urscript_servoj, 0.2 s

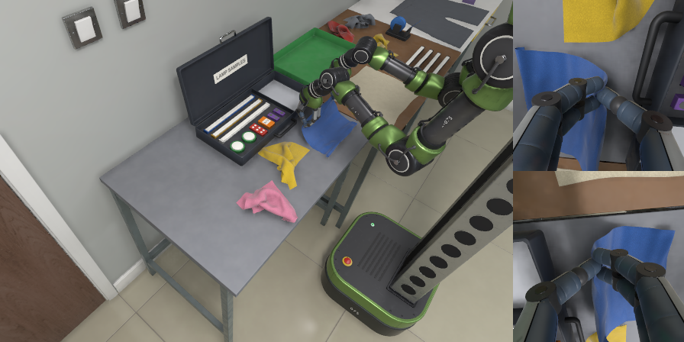R joints -14 6 100 -8 -68 -166, 547 -116 899, -4 1 -100, -100 -2 4, 0, tips 0 -6 145, 12 3 146, -12 4 147. L joints -18 6 97 -12 -67 -160, 544 94 887, -3 0 -100, 100 1 -3, 0, tips 0 7 145, 12 -3 147, -12 -4 147. Torso joints 698. Base. Camera 115 1000 1761, 37 -52 -77, -77 -63 5
servoj([-0.2484, 0.1020, 1.7378, -0.1437, -1.1937, -2.9053]) # right
rq_move(255) # right
set_thumb([0.000, -0.006, 0.145]) # right
set_index([0.012, 0.003, 0.146]) # right
set_middle([-0.012, 0.004, 0.147]) # right
servoj([-0.3103, 0.1066, 1.6984, -0.2171, -1.1739, -2.7998]) # left
rq_move(255) # left
set_thumb([0.000, 0.007, 0.145]) # left
set_index([0.012, -0.003, 0.147]) # left
set_middle([-0.012, -0.004, 0.147]) # left
set_torso([0.698])
set_base([0.000, 0.000, 0.0000])

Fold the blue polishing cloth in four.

servoj([-0.2483, 0.1068, 1.7327, -0.1437, -1.1927, -2.9056]) # right
set_thumb([0.000, 0.016, 0.132]) # right
set_index([0.012, -0.013, 0.138]) # right
set_middle([-0.012, -0.015, 0.136]) # right
servoj([-0.3102, 0.1122, 1.6895, -0.2175, -1.1702, -2.7991]) # left
set_thumb([0.000, -0.003, 0.140]) # left
set_index([0.012, 0.006, 0.143]) # left
set_middle([-0.012, 0.005, 0.143]) # left
set_base([0.000, 0.000, -0.0001])
